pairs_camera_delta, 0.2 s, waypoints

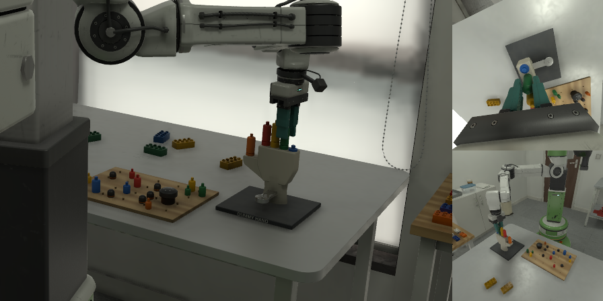R 143 -44 1736, -6 95 29, -59 20 -78, 24. Base. Camera 651, 6 -95 -29

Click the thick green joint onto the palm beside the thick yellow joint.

position x=+0 y=-1 z=+0 grip=+8 | base forward=+0 left=+0 turn_left=+0.0
